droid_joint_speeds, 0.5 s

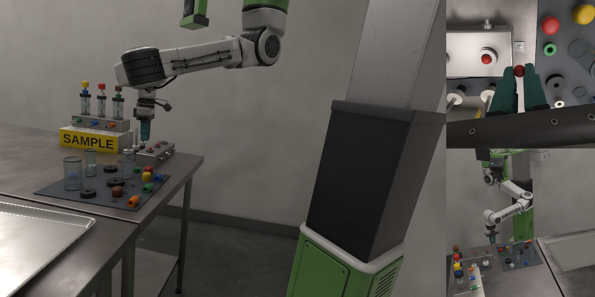R joints -94 73 99 105 -71 -87 -73, 656 253 138, -1 0 -100, -86 51 0, 14. Torso joints 558. Base. Camera -314 545 373, 79 -56 -24, -55 -83 12

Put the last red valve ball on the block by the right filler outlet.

[0.65, -0.07, -0.14, -0.33, 0.03, -0.03, -0.29, 0.91, -0.002, 0.000, 0.000, 0.000]
